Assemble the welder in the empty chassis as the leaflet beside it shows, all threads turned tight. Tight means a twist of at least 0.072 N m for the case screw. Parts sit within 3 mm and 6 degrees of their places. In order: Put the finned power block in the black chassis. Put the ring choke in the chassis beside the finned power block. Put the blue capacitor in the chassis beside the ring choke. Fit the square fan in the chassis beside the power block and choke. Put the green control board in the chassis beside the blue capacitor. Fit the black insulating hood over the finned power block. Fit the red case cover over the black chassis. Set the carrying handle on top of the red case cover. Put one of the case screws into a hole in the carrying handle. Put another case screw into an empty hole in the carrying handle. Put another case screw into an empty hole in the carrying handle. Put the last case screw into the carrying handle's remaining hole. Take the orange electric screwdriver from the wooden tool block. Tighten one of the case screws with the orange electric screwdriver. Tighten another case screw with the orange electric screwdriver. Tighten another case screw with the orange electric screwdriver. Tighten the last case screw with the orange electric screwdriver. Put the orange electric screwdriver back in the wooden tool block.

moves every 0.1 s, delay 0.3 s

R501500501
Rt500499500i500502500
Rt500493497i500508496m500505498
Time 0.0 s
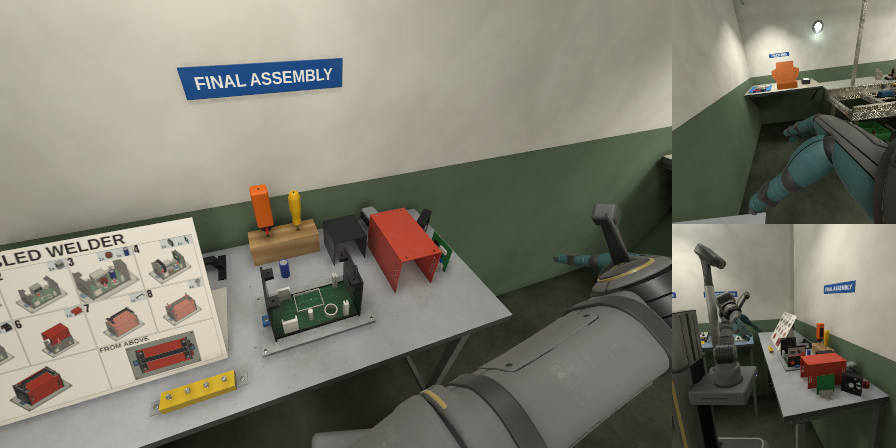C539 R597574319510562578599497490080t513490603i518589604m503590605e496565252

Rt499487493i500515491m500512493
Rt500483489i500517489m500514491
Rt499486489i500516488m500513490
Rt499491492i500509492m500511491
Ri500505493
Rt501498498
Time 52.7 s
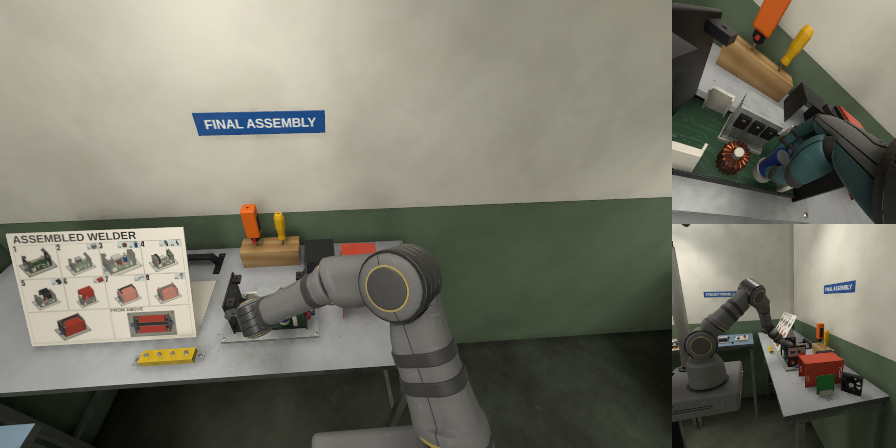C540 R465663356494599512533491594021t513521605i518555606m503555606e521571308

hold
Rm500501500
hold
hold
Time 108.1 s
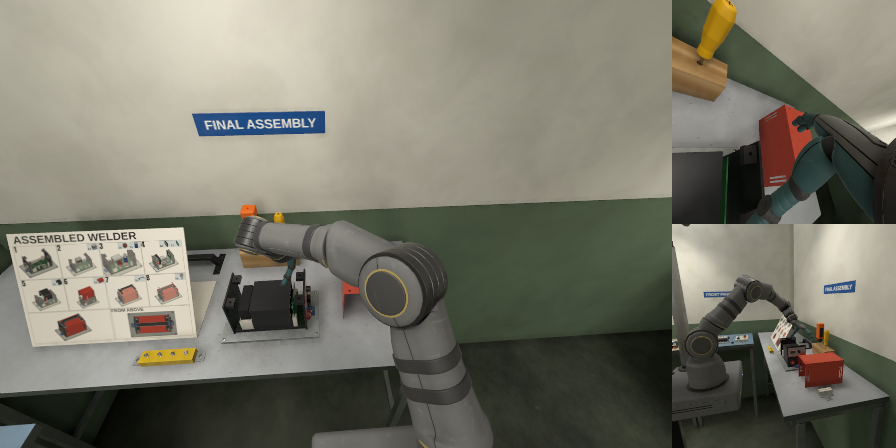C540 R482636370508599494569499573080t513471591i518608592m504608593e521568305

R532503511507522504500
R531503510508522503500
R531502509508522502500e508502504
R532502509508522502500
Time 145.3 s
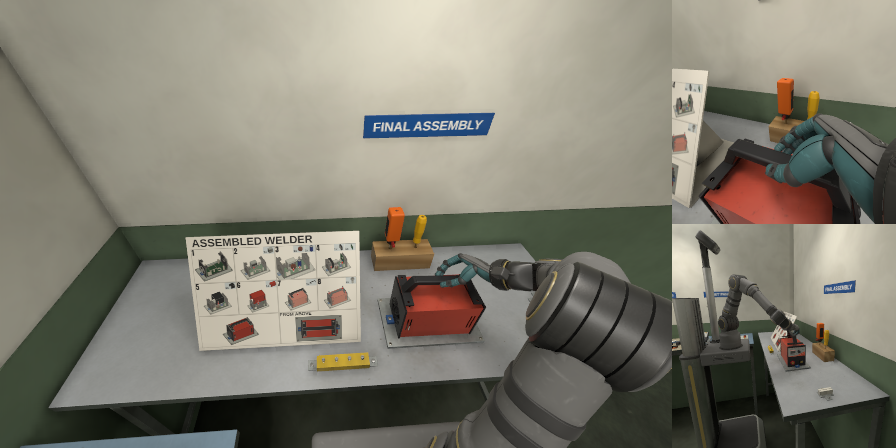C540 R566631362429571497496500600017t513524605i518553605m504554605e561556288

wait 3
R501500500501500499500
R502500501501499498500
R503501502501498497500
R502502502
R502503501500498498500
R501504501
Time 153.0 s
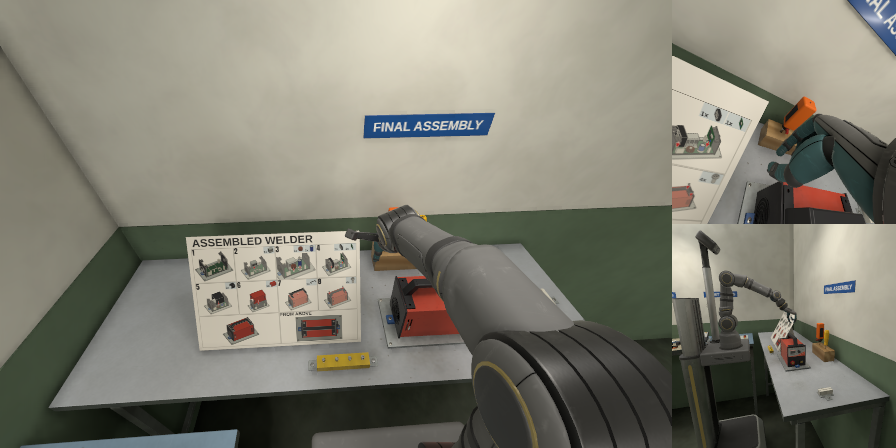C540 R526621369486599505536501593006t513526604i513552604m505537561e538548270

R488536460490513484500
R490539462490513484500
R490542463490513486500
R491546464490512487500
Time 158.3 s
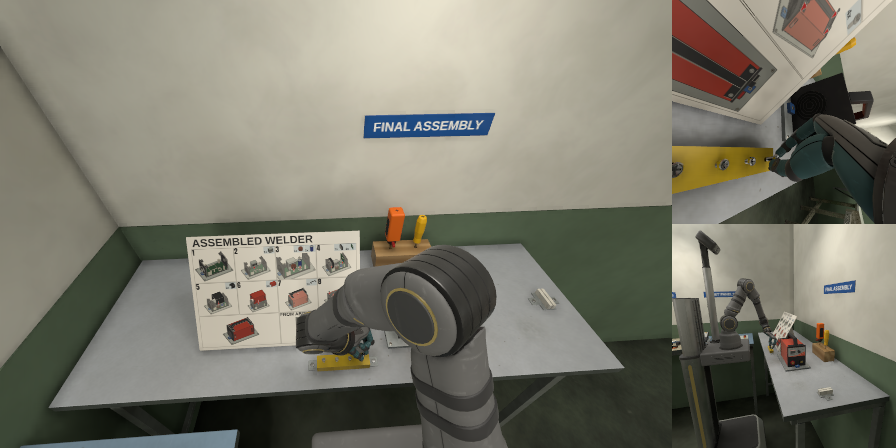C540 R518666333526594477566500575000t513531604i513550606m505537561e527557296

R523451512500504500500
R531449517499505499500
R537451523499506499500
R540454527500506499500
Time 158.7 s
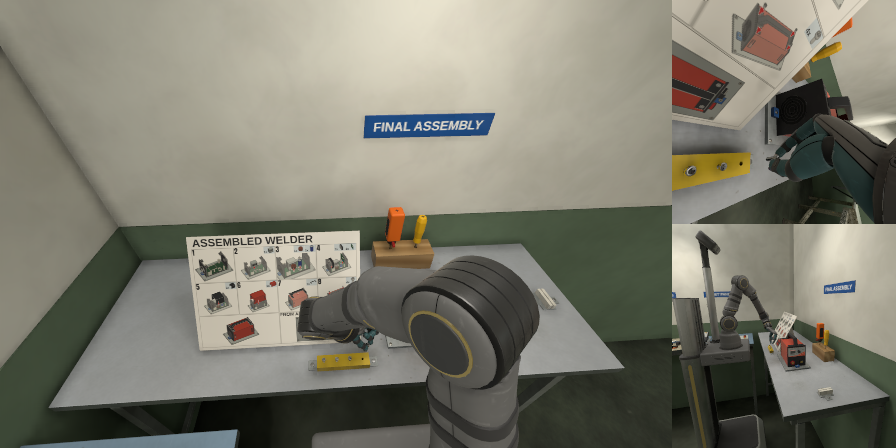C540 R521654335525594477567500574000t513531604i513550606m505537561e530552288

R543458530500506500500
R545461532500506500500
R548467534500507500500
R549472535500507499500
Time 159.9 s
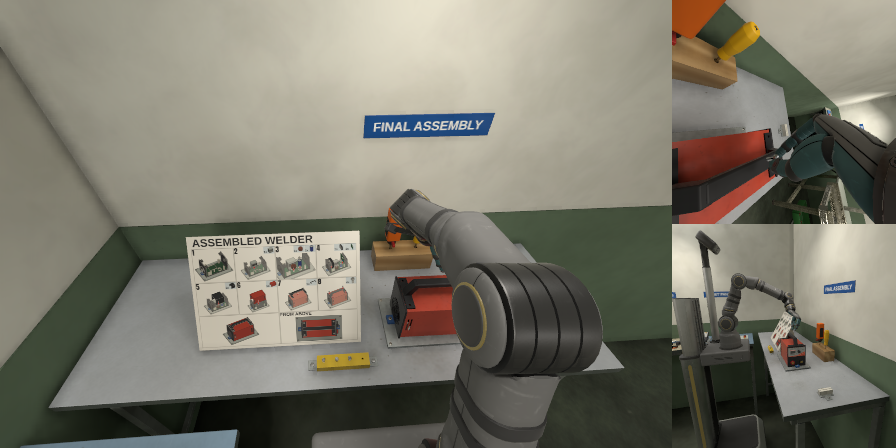C540 R570624367520594471582500557000t513530605i513550605m505537561e541552288

R523523507
R513519503e508506508
R505512501
hold
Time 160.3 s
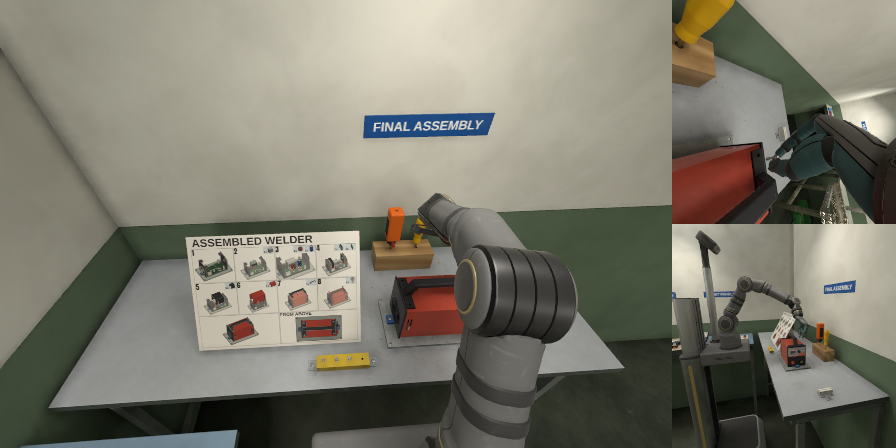C540 R585632373519594470584500555000t513531605i513550605m505537561e546556297

hold
hold
hold
hold
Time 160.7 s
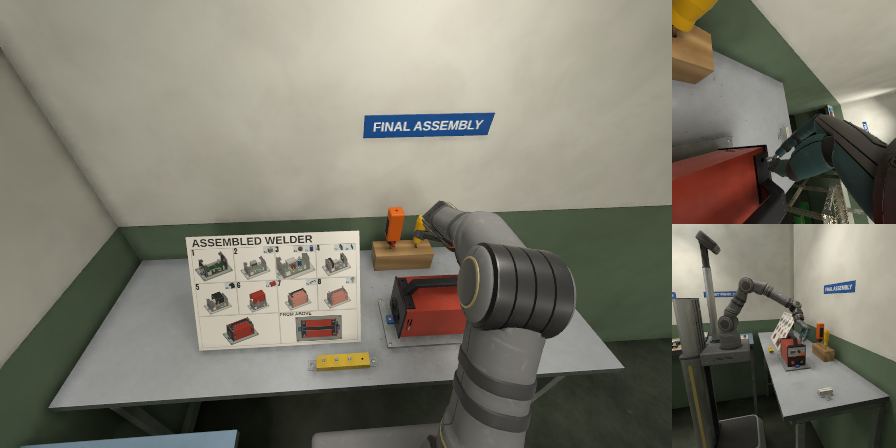C540 R586638370519594471583500555000t513531605i513550605m505537561e546560296

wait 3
R499501500502500500500
R498502500503500500500
hold
hold
R500501500
hold
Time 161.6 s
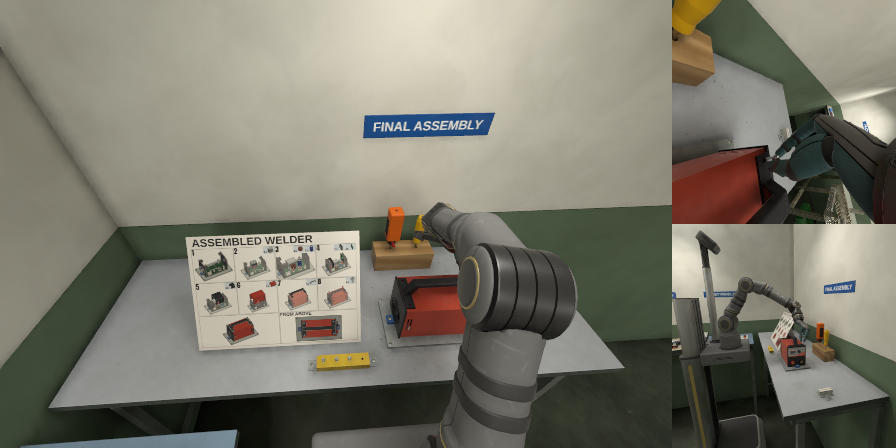C540 R586638370519594473583499555000t513531605i513550605m505537561e546559296

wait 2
R501501501501500499500
R501502501502500498500
R500503500
R500503500
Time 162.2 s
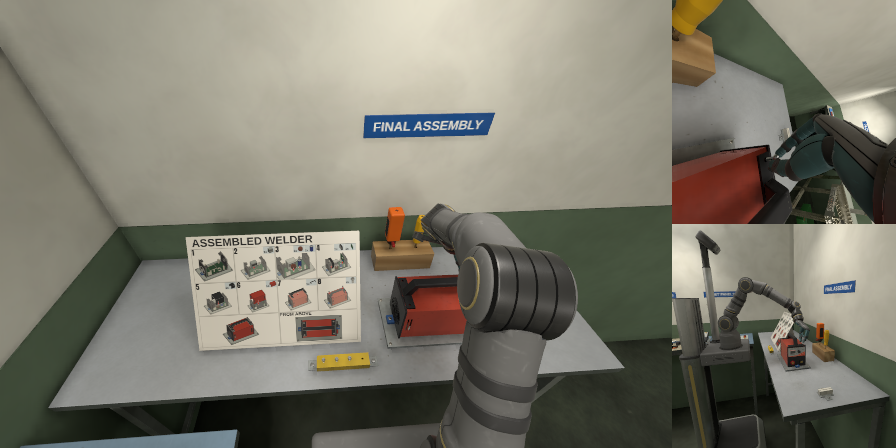C540 R586638370519594473583498555000t513531605i513550605m505537561e546559296

hold
R501502500
hold
hold
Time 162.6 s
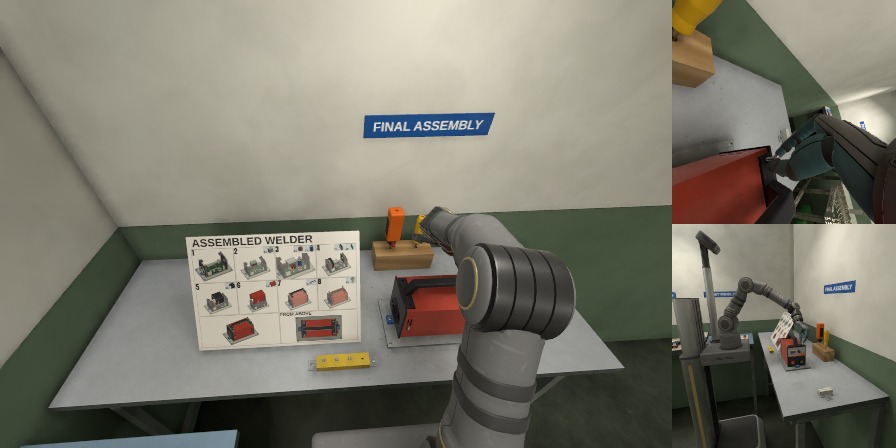C540 R586639370521595475583496555000t513531605i513550605m505537561e546559296

R500500500
hold
hold
hold
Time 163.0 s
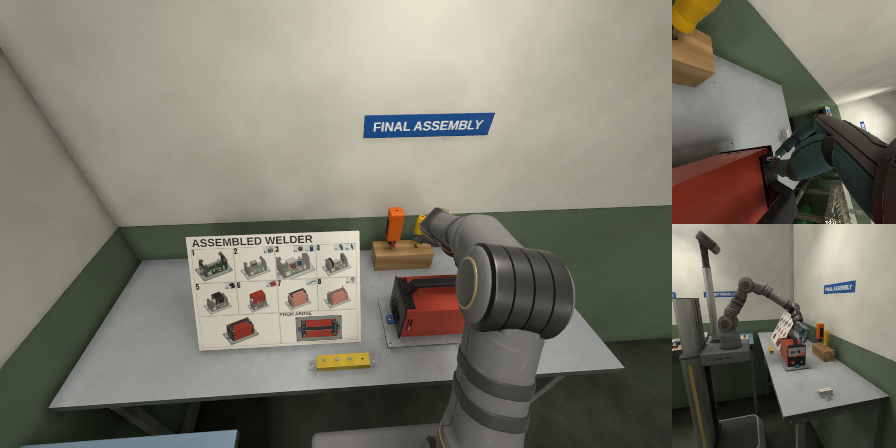C540 R586640370521595475583496555000t513531605i513550605m505537561e546559296

R501498500
R501496500499500499500
R501497500498500498500
R500499500498500498500
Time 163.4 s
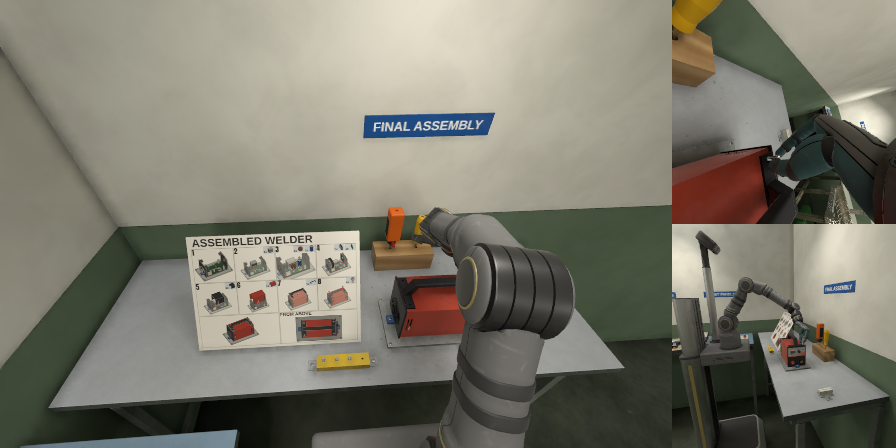C540 R586640370521595475583496555000t513531605i513550605m505537561e546559296

hold
R500500500499500499500
hold
hold
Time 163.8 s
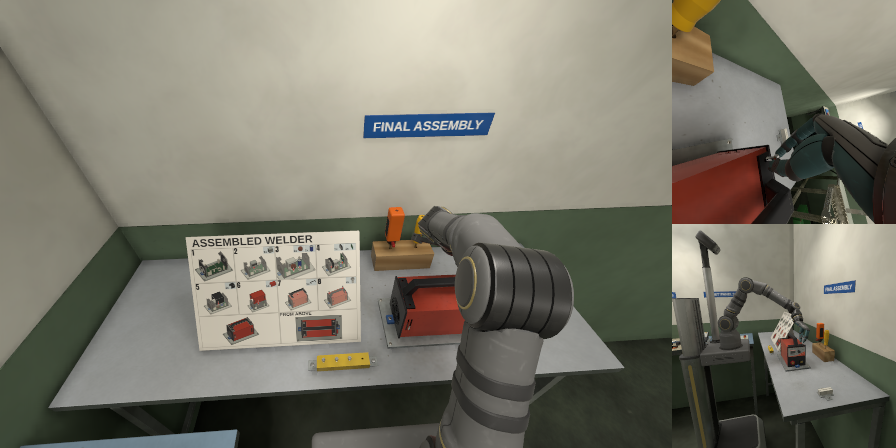C540 R586639370523594473583496555000t513531605i513550605m505537561e546560296

hold
R501500500501500500500
R502500500502500499500
hold
hold
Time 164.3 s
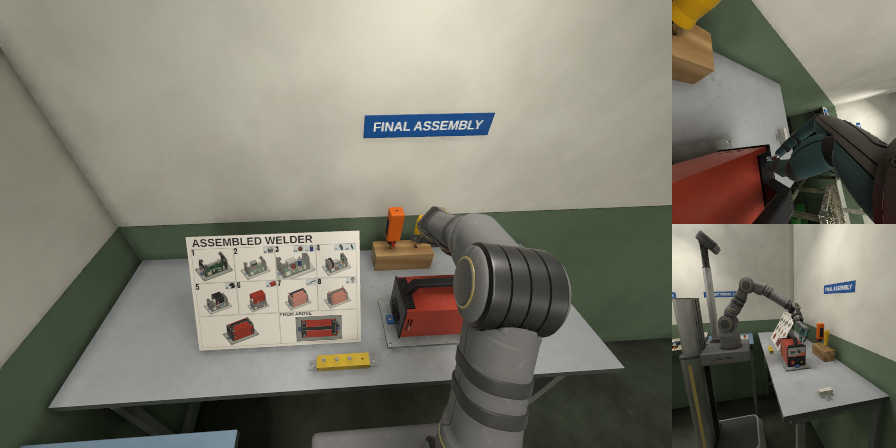C540 R586639369523593473583495555000t513531605i513550605m505537561e545560296

hold
hold
hold
R500501500
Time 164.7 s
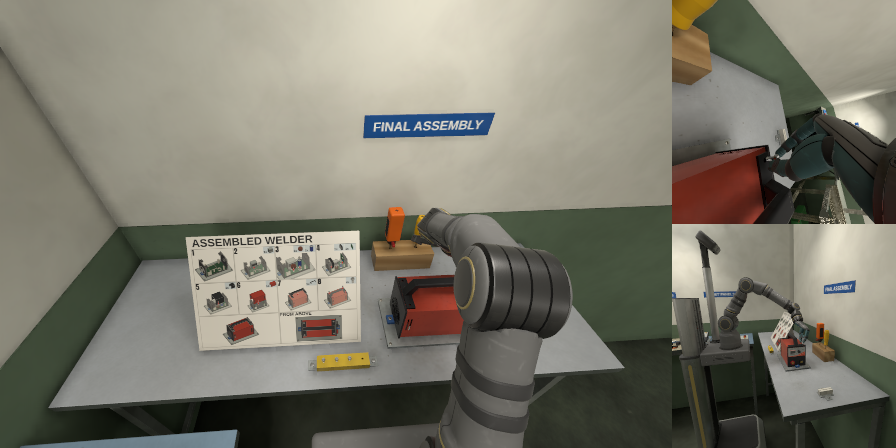C540 R587639369524594474583494555000t513531605i513550605m505537561e545559296

R499503500
R499503500501500499500
hold
hold
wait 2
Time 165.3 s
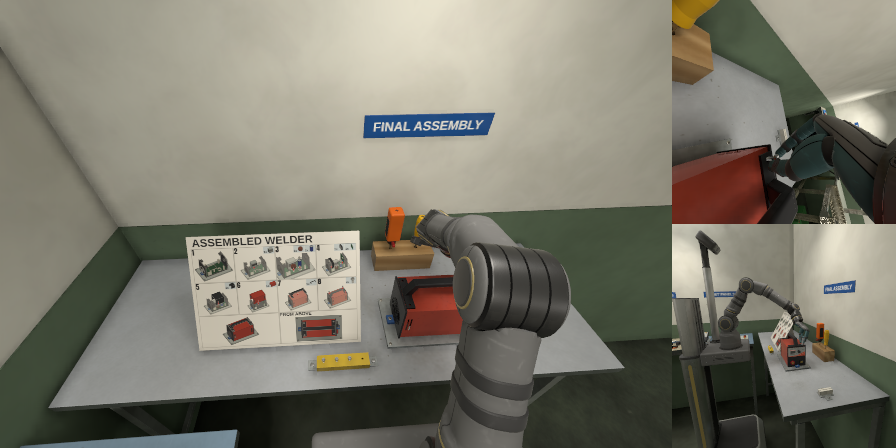C540 R586640369524594474583493555000t513531605i513550605m505537561e545560296

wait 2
R500501499
R500502499499499501500
R500503499
R500504500
R500503500
hold
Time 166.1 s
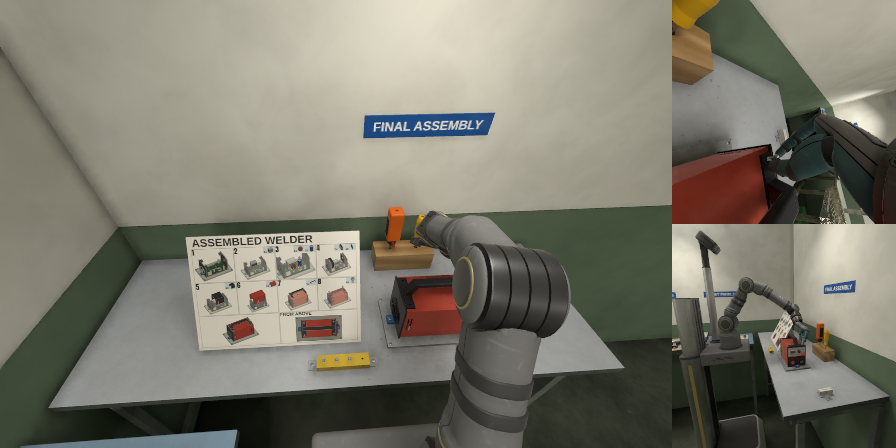C540 R586640369525594475583493555000t513531605i513550605m505537561e545559296

hold
hold
hold
hold
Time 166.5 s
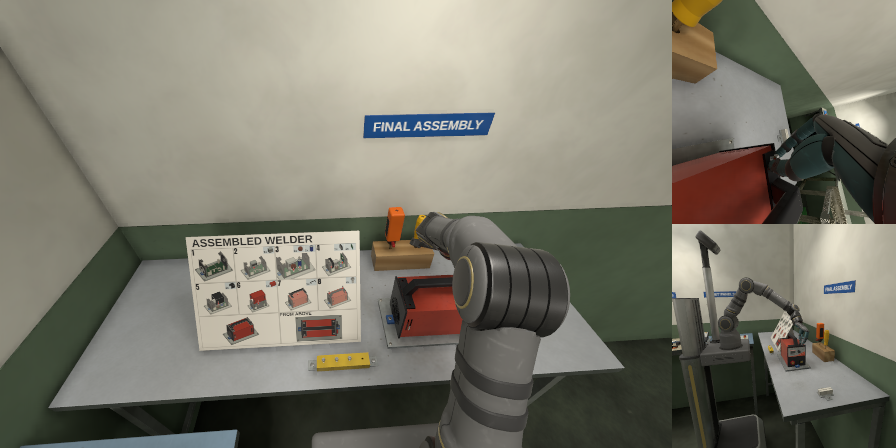C540 R586641369525594475583493556000t513531605i513550605m505537561e545560296

hold
Ri500499500
Rt500501500i500499500
Rt500499500i500501500
Rt500498500i500502500
Rt500497500i500503500
Rt500496500i499503500
Rt500495500i499503500
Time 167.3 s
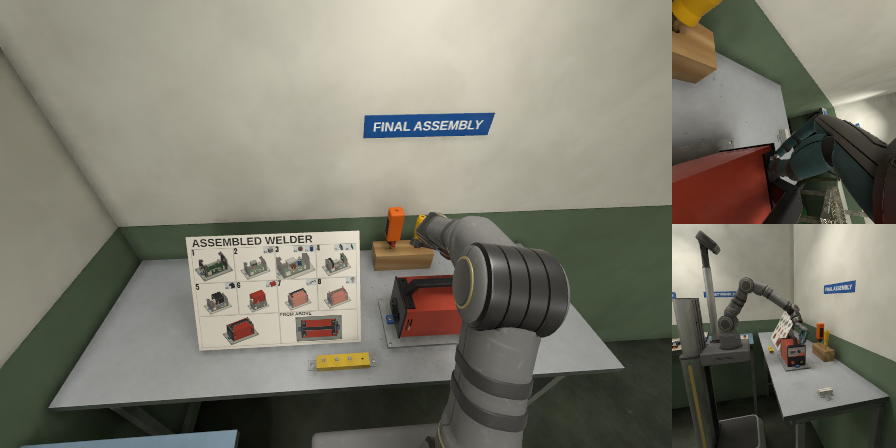C540 R586641369525594475583493556000t513530605i513550606m505537561e545560296

Ri500502500m500500501
hold
hold
hold
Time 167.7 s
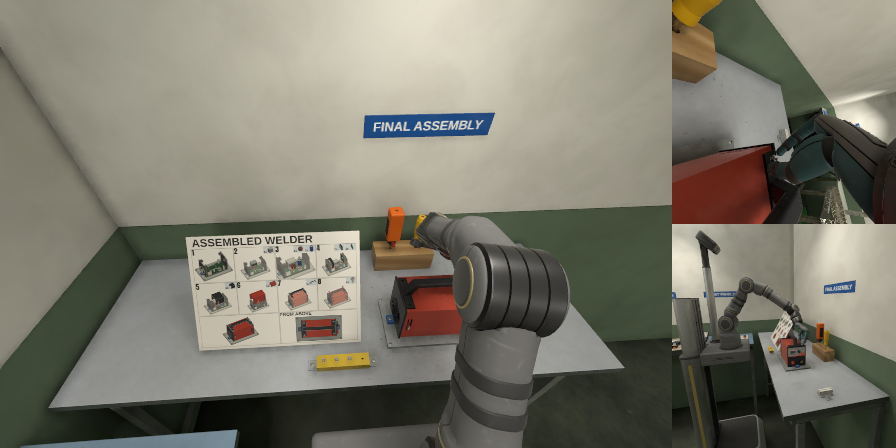C540 R586641369525594475583493556006t512527605i513553606m505537561e545560296

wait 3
R500494500t501499500i500501500
R498487500
R492481501t500499500
R484479501
R474476499
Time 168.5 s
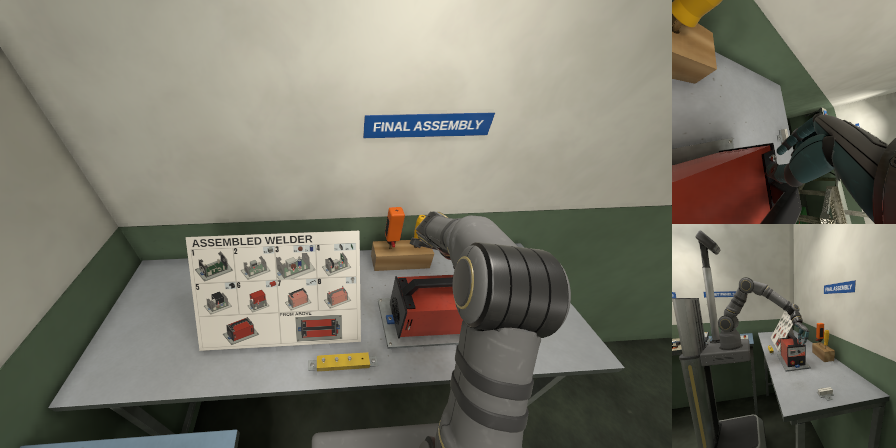C540 R586640369525594475583493556009t513524605i513555606m505537562e545560296

R465474495
R455475488500498500500
R448479482499497501500
R444486475499495501500
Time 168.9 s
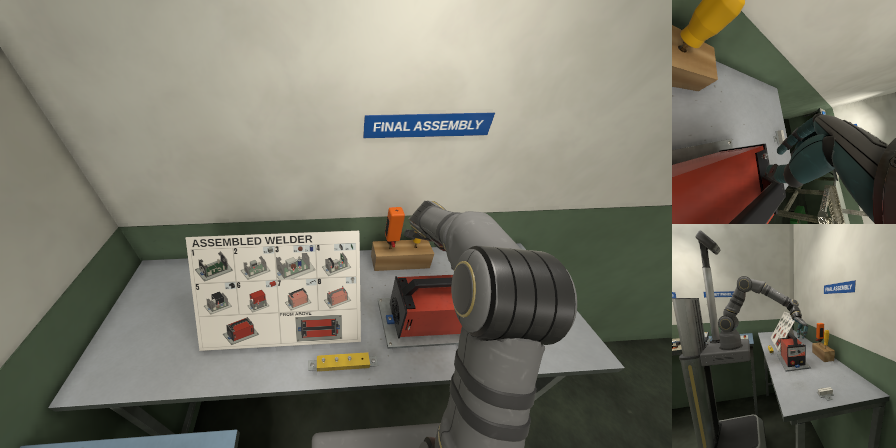C540 R580633369525594475583493556010t513523605i513555606m505537562e543558293

R443493471499495501500
R444501468499495501500
R446508466498495502500
R449515466498494502500
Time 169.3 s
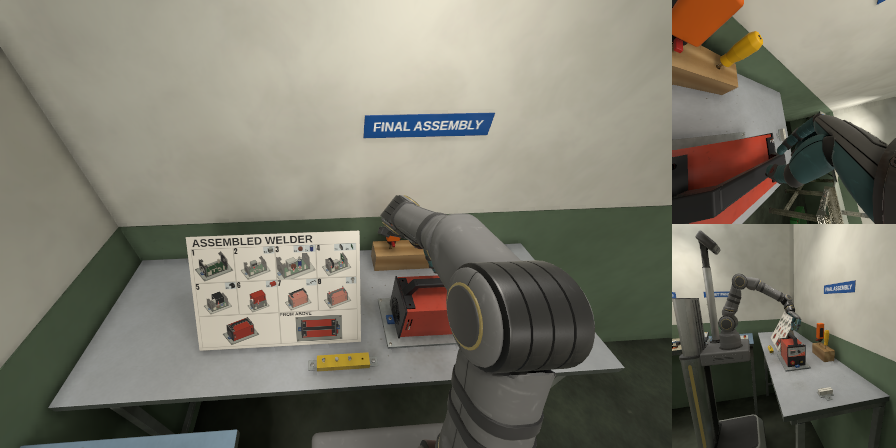C540 R561626362525594476580494559010t513523605i513555606m505537562e539554285

R451520466498494502500
R452526467499495501500
R453530468499495501500
R455535469499495502500
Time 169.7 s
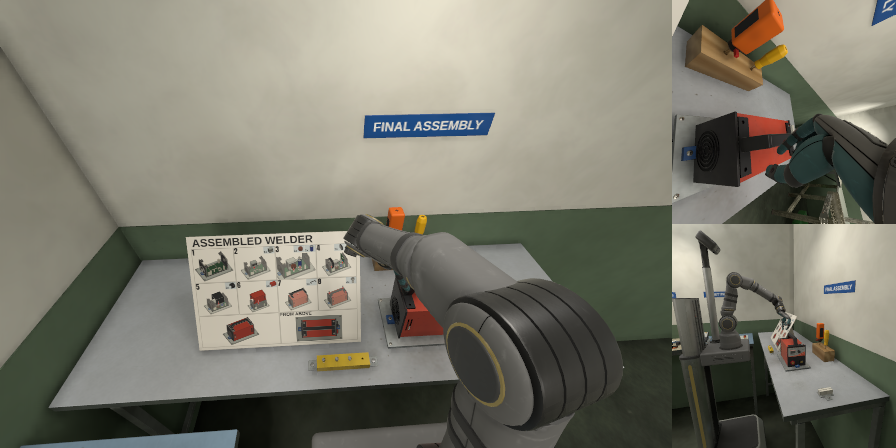C540 R542629350525594476576496565010t513523605i513555606m505537562e535551276

R457538471498494502500
R458543474498494502500
R461546477498495501500
R466546481499496501500
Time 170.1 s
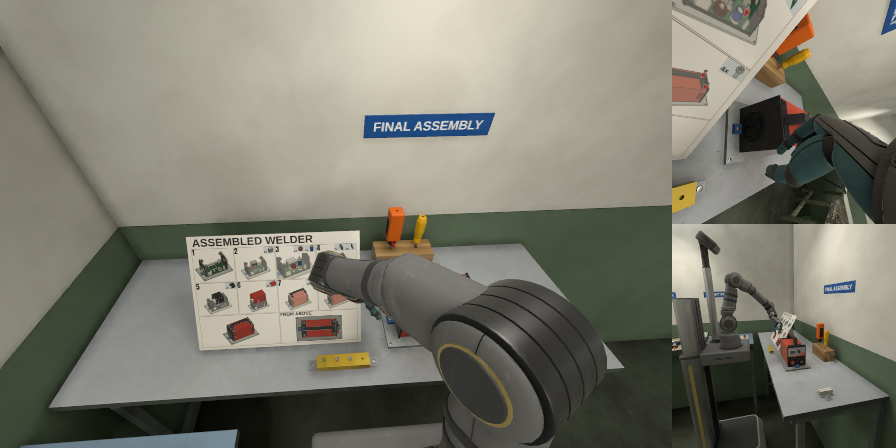C540 R527638340526594477572497569010t513523605i513555606m505537562e533551275

R474543486
R483536492e487515529
R492528497500499501500
R497516499
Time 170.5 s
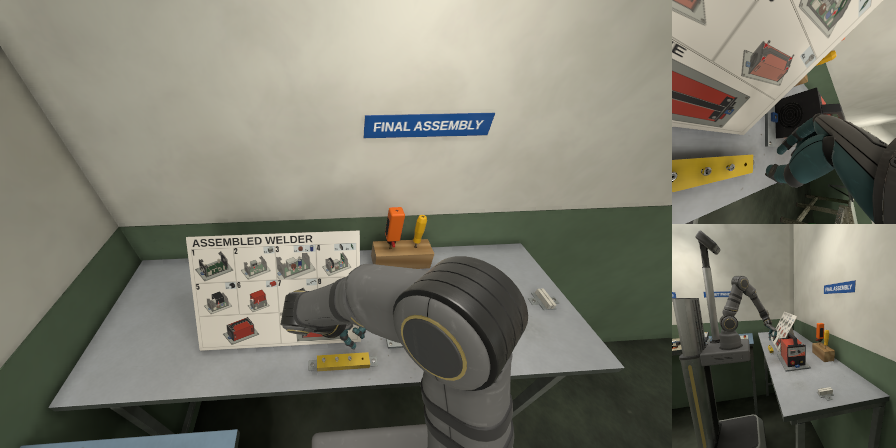C540 R512656331527594477567499574010t513523605i513555606m505537562e527554284

R500507500
hold
hold
hold
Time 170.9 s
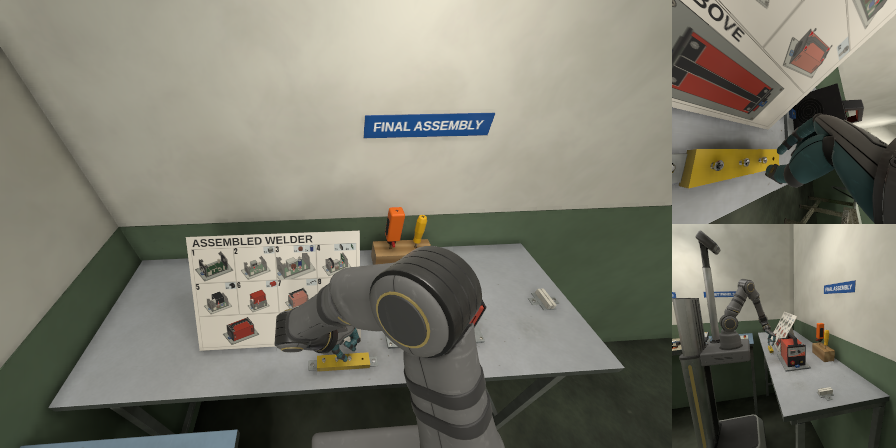C540 R508665329526594478566499575010t513523605i513555606m505537562e523559293

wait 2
R501504500
R502507500
R502510500499500501500
R502510500
R502509500
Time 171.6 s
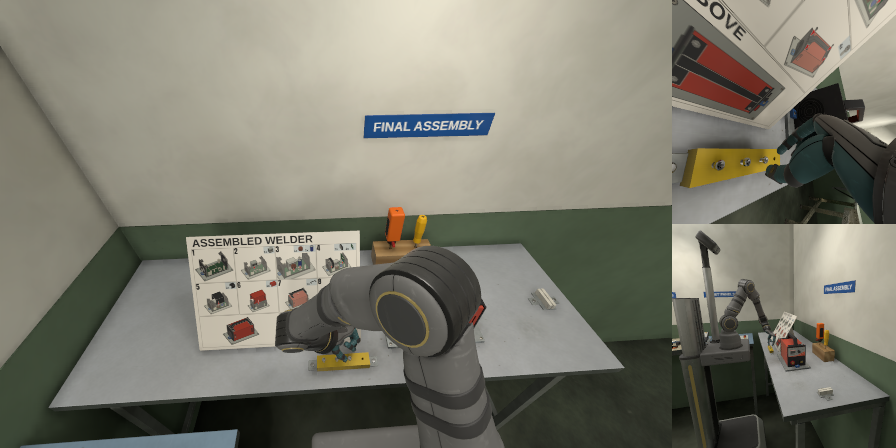C540 R509666329526594478566499575010t513523605i513555606m505537562e523559293

R501507501
R501504501
hold
hold
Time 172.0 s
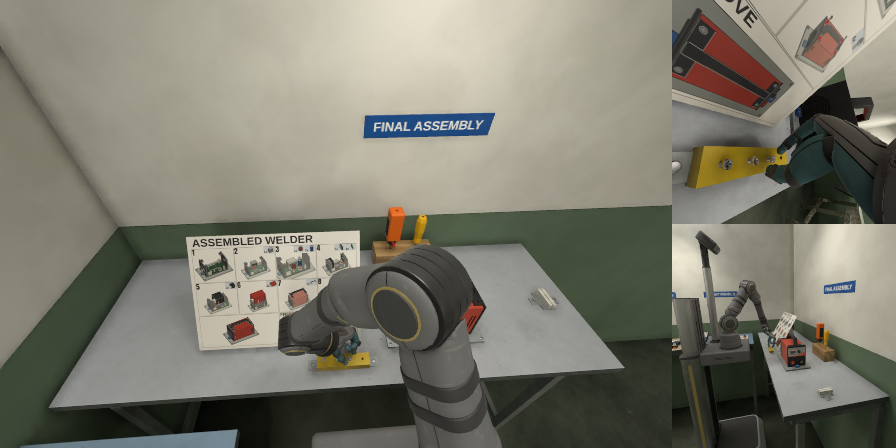C540 R509669329525594477566500575010t513523605i513555606m505537562e522561295

R501500500t500504500i500496500
Rt500506500i500494500
Ri500494500
Rt500502499i500497499
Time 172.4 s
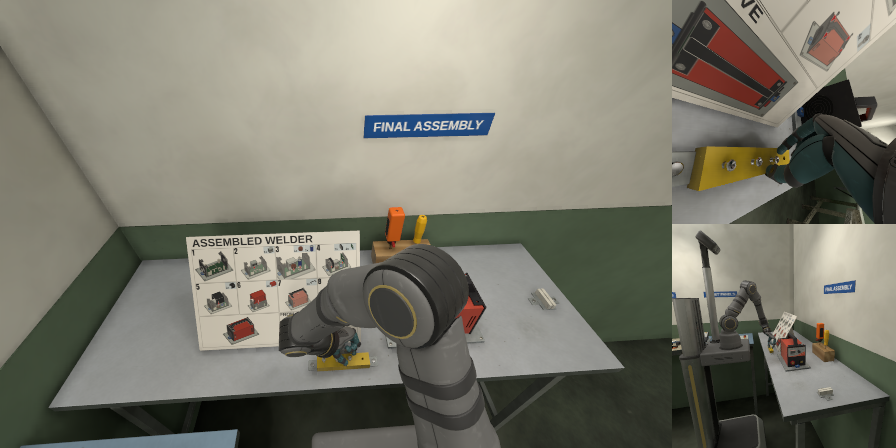C540 R509670329525594477566500575010t513523605i513555606m505537562e522562296

Rt500502499i500497499m500500499
Rm499500500
Ri500498500m500500499
Rt500501500
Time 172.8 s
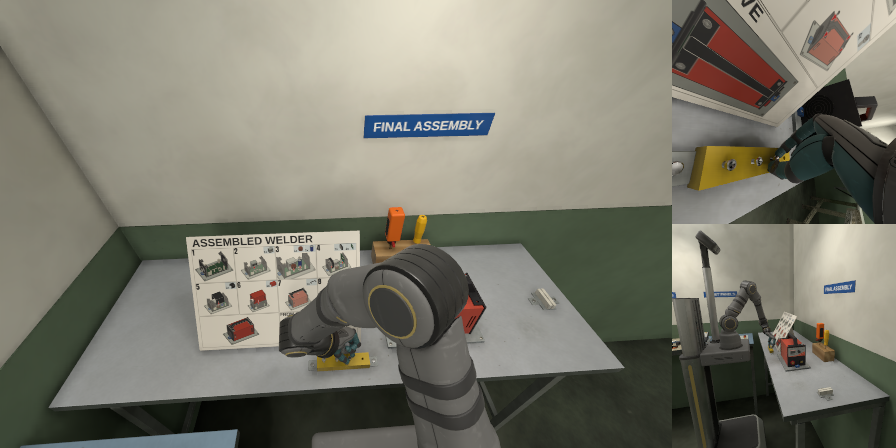C540 R509670329525594477566500575001t513528604i513549605m505537562e522562296

hold
hold
hold
R501497500
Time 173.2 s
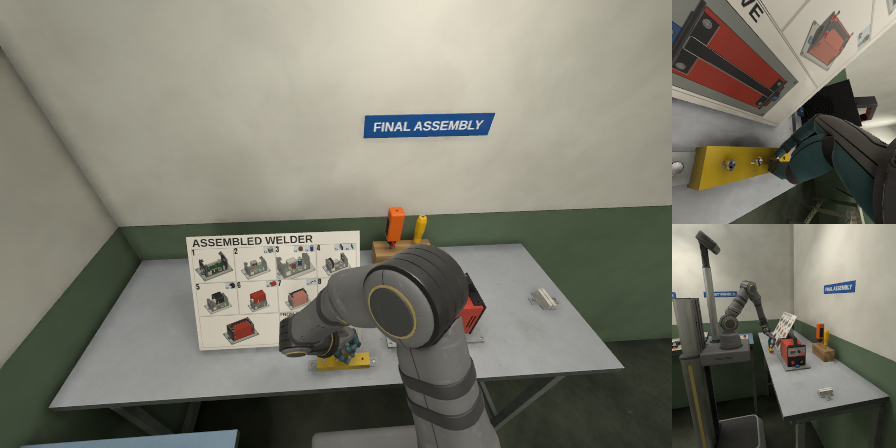C540 R509670329525594477566500575001t513529604i513548606m505537561e522562296

R501494500
R501492500
R501492500
R503490501
R507486501
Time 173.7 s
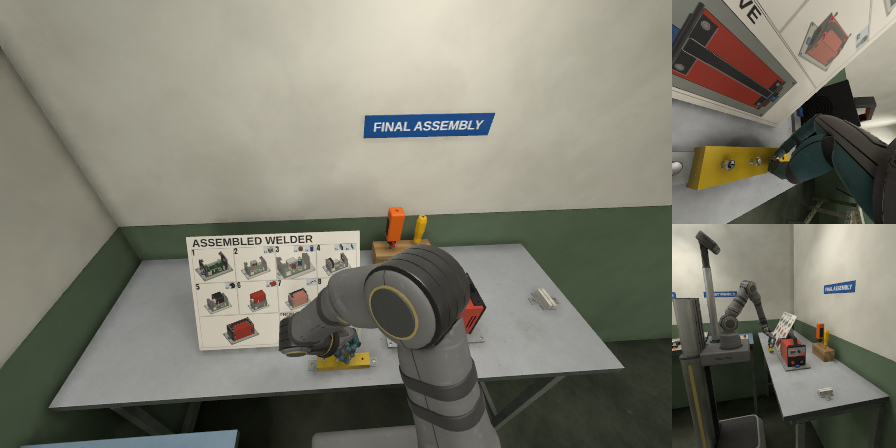C540 R509670329525594477566500575001t513529604i513548606m505537561e522561295

R514481501500502500500
R523476502500504500500
R534470504500509500500
R543466505500515500500
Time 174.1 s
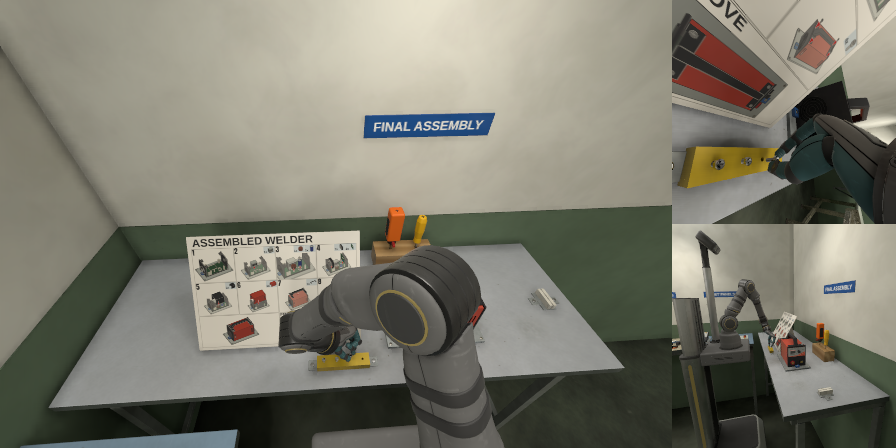C540 R510666329525594477566500575001t513529604i513548606m505537561e524559293

R550465507500519500500
R553467508500520499500
R554470511500520499500
R555473512500520499500
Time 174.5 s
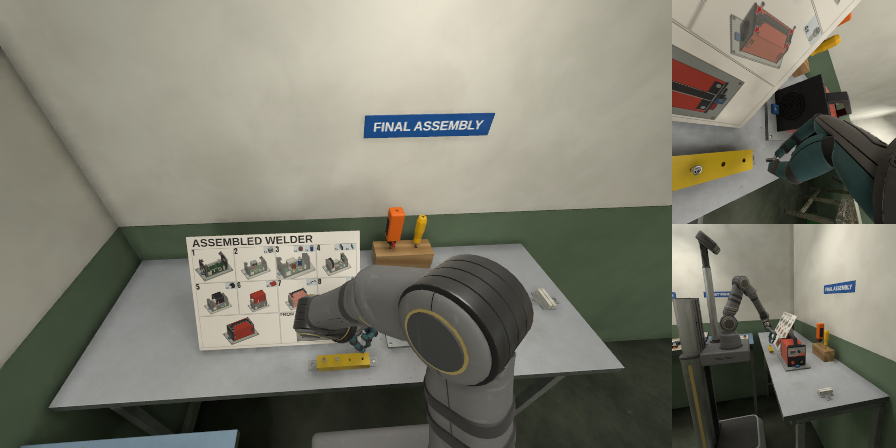C540 R520656330523594475573500568001t513529604i513548606m505537561e530554284

R556476515500520500500
R558479516500521500500
R559482518500521499500
R559485519500521499500
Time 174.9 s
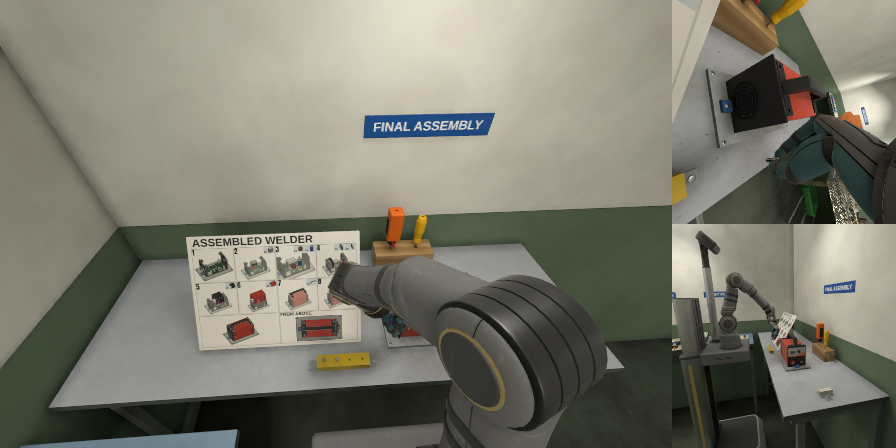C540 R538645333516594470588500548001t513529604i513548606m505537561e534551277

R559488521500519499500
R559491523500518499500
R556494523500512499500
R552496522500507500500
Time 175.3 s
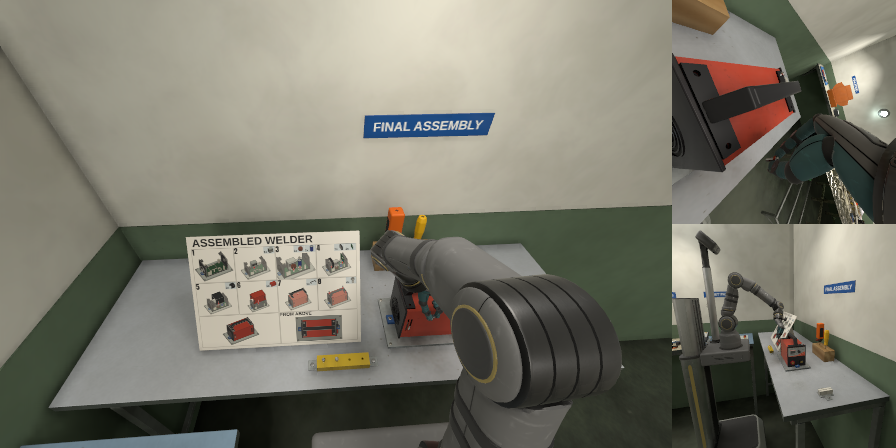C540 R559638339508594467597500524001t513529604i513548606m505537561e538552280

R543498519501503500500
R533500515
R521504510
R511507506
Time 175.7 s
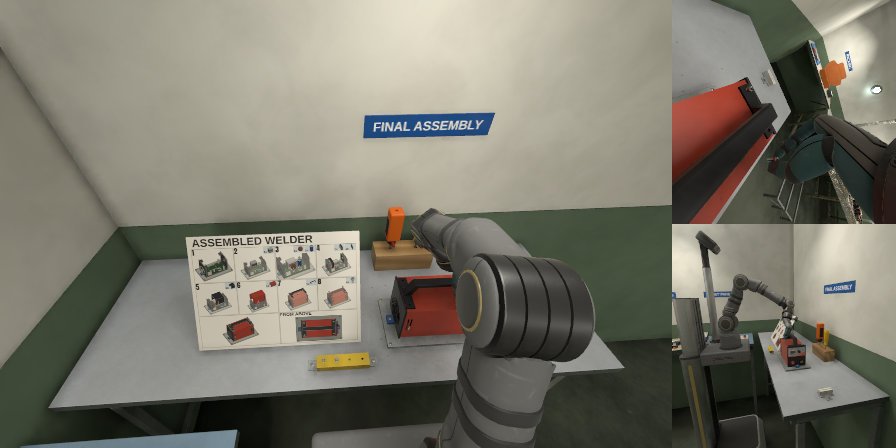C540 R578636347502594465600500507001t513529604i513548606m505537561e543556289

hold
R501503501
R500501500
hold
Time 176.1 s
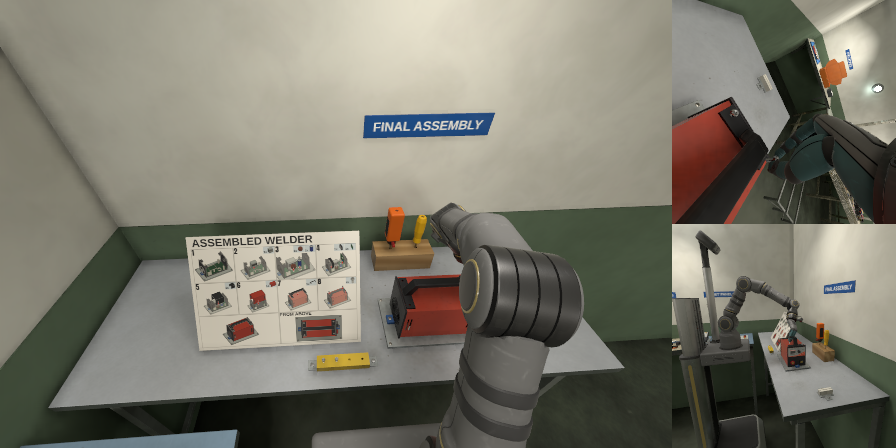C540 R587637351502594466600500506001t513529604i513548606m505537561e545558294

hold
hold
hold
hold
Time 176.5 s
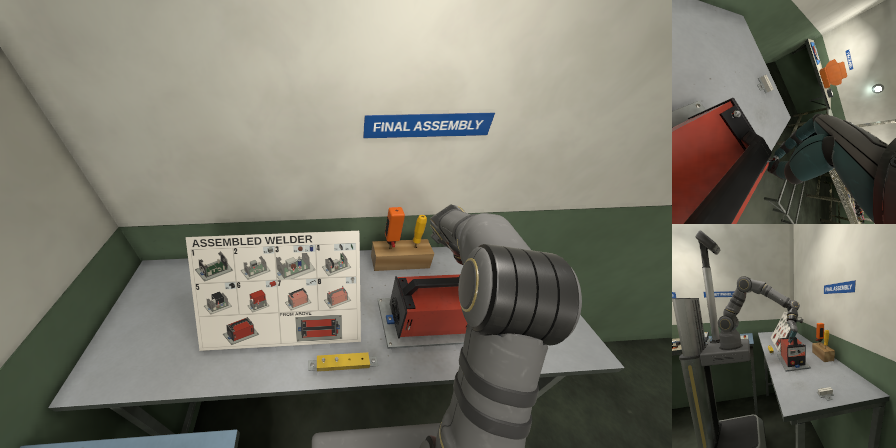C540 R588638351502594466600500506001t513529604i513548606m505537561e546558294

hold
R501502501
R502503501
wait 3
R500500500
hold
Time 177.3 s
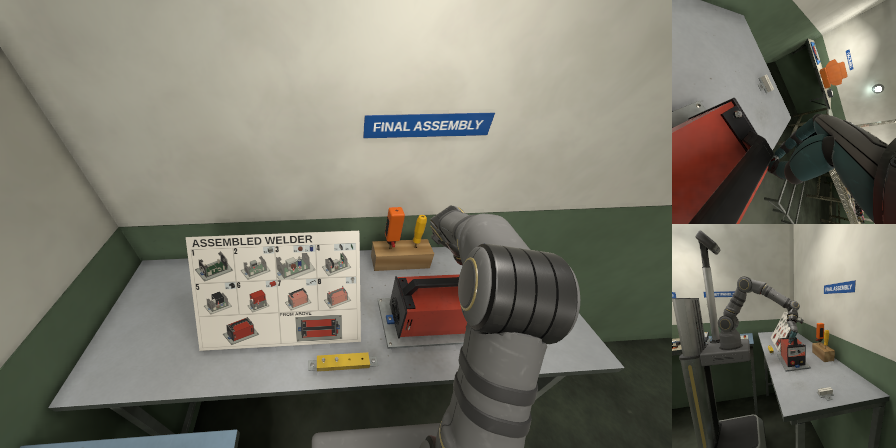C540 R588639351502594466600500506001t513529604i513548606m505537561e546559294

hold
R500501500
R500503500499499499500
R500504500
R500503501
R500502501
hold
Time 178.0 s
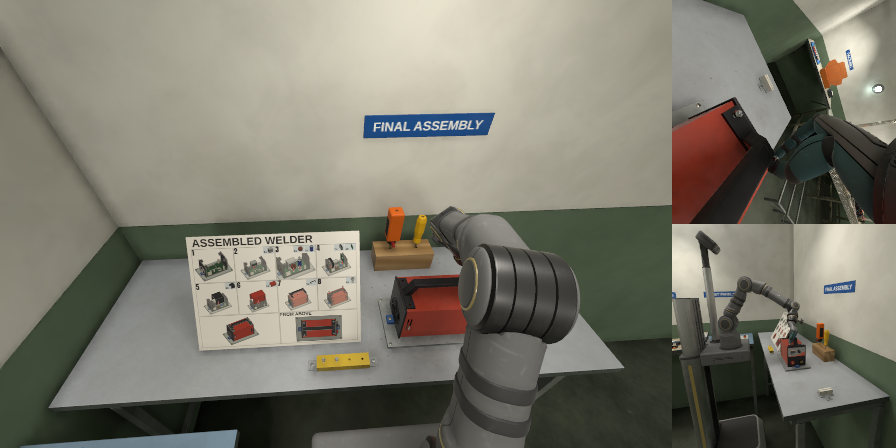C540 R588639351502594466600500506001t513529604i513548606m505537561e546559295

hold
hold
hold
hold
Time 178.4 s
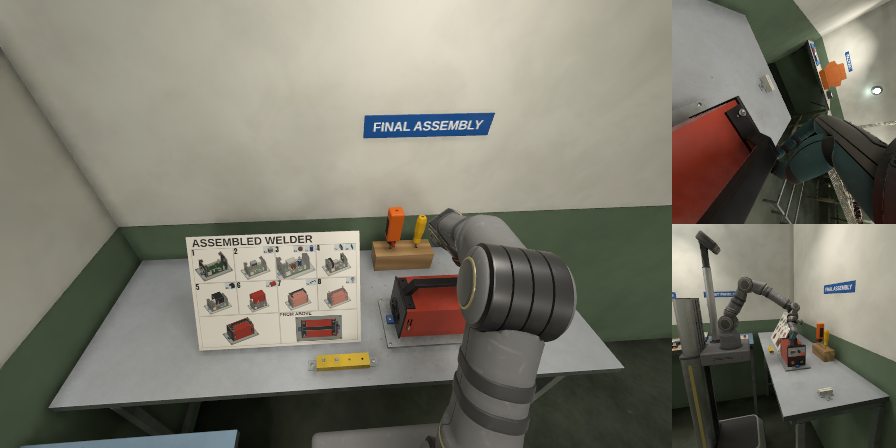C540 R588640351503594465600499507001t513529604i513548606m505537561e546559295

hold
R500501499501501501500
R500502499
R500503499
R500503499
R500503500
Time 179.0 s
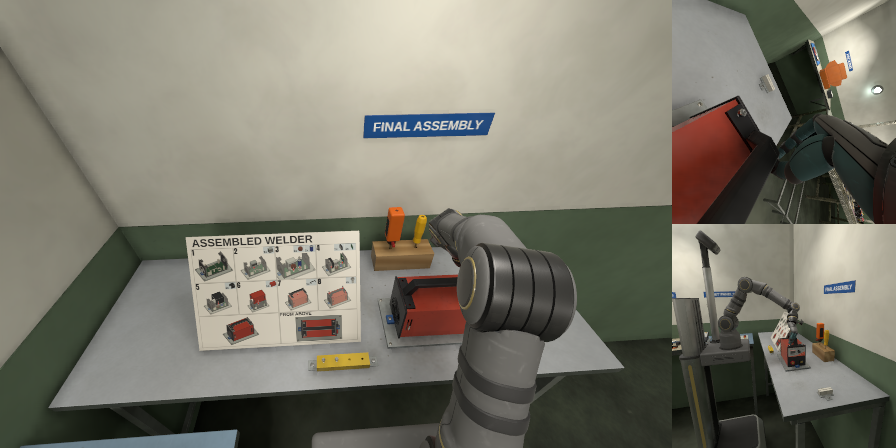C540 R588640351502594466600500506001t513529604i513548606m505537561e546559295

hold
hold
hold
hold
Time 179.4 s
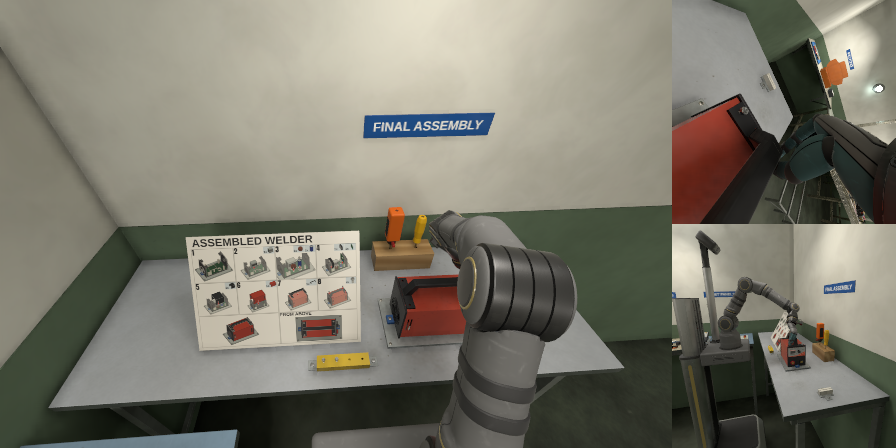C540 R588641351502594466600500506001t513529604i513548606m505537561e546559295

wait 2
Rt500501500i500499500
Rt500501500i500499500
Rt500499500i500501500
Rt500498500i500502500
Rt500497500i500503500
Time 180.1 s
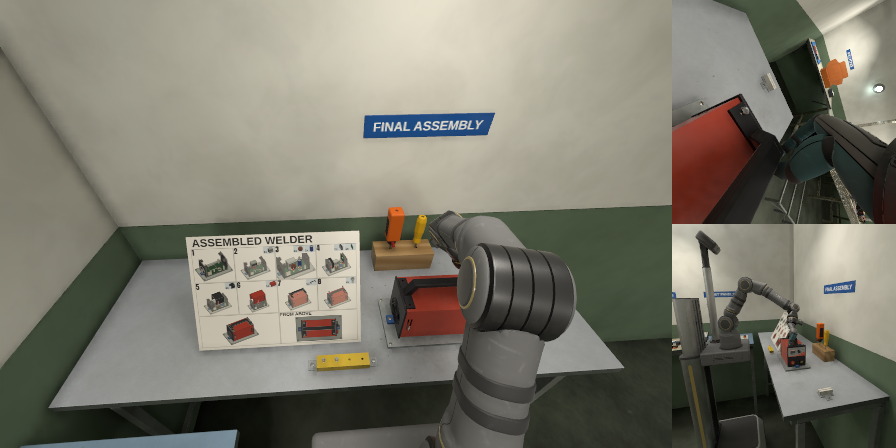C540 R588641351502594466600500506001t513528604i513548606m505537561e546559295

Rt500497500i499504500
Ri499504500
Ri499504500
Ri500503500m500500501
